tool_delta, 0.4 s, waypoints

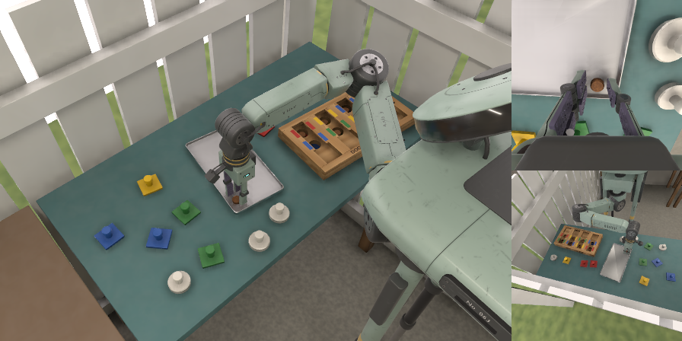R -47 963 701, 0 100 1, 58 1 -81, 32. Base. Camera 996, 0 78 63, 100 0 0

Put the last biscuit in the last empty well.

R500500507500500500489 B500500500
